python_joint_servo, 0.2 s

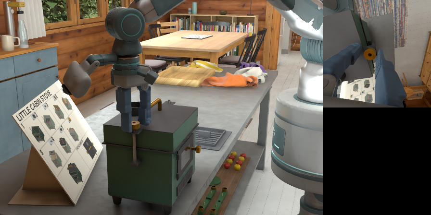R joints -31 48 70 0 62 76, 614 353 258, -1 0 -100, 71 71 0, 41. Torso joints 241. Base. Camera 479 1291 590, 5 -96 -29, -100 -5 0
arm.servo_j([-0.542, 0.845, 1.219, 0.005, 1.079, 1.327])
arm.gripper.move(0.041)
torso.move(0.241)
base.move(0.000, 0.000, 0.000)

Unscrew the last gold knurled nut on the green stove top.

arm.servo_j([-0.529, 0.840, 1.228, 0.000, 1.067, 1.848])
